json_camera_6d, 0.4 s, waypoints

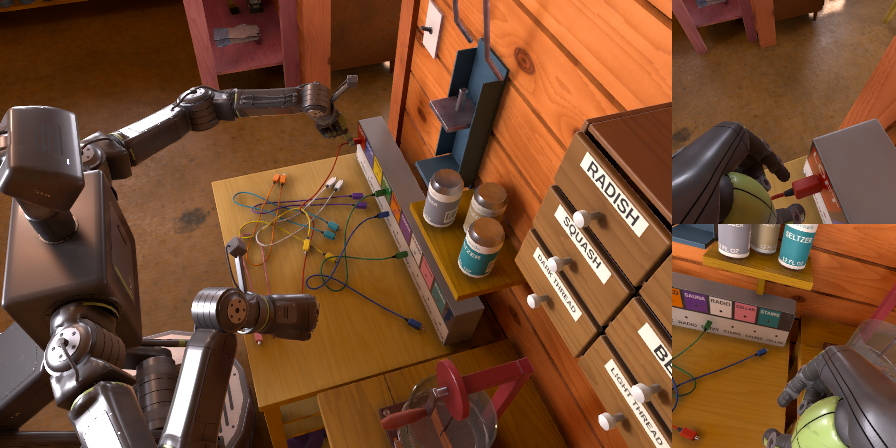R -72 163 984, -3 28 96, 100 -3 4, 12, tips 15 28 124, 15 66 125, 7 44 74, -10 40 66, -22 40 59. L 35 -236 1484, 52 63 57, 28 50 -82, 13, tips 15 -28 125, 15 -68 125, 6 -44 74, -10 -40 66, -22 -39 59. Base. Camera 1125, 1 -62 -78
{"right": {"position": [-0.072, 0.163, 0.984], "rotation": [-0.043, -0.959, 0.279, 0.999, -0.033, 0.041], "gripper": 0.012, "thumb": [0.015, 0.028, 0.124], "index": [0.015, 0.066, 0.125], "middle": [0.007, 0.044, 0.074], "ring": [-0.010, 0.040, 0.066], "little": [-0.022, 0.040, 0.059]}, "left": {"position": [0.035, -0.236, 1.484], "rotation": [0.805, -0.588, -0.081, 0.284, 0.502, -0.817], "gripper": 0.013, "thumb": [0.015, -0.028, 0.125], "index": [0.015, -0.068, 0.125], "middle": [0.006, -0.044, 0.074], "ring": [-0.010, -0.040, 0.066], "little": [-0.022, -0.039, 0.059]}, "base": [0.000, 0.000, 0.000]}

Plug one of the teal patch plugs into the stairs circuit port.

{"right": {"position": [-0.073, 0.163, 0.983], "rotation": [-0.043, -0.959, 0.279, 0.999, -0.034, 0.039], "gripper": 0.012, "thumb": [0.014, 0.028, 0.125], "index": [0.015, 0.066, 0.125], "middle": [0.007, 0.043, 0.073], "ring": [-0.010, 0.040, 0.066], "little": [-0.022, 0.040, 0.059]}, "left": {"position": [0.033, -0.238, 1.482], "rotation": [0.804, -0.588, -0.082, 0.284, 0.502, -0.817], "gripper": 0.013, "thumb": [0.015, -0.028, 0.125], "index": [0.015, -0.066, 0.125], "middle": [0.006, -0.044, 0.074], "ring": [-0.010, -0.040, 0.066], "little": [-0.021, -0.039, 0.059]}, "base": [0.000, 0.000, 0.000]}
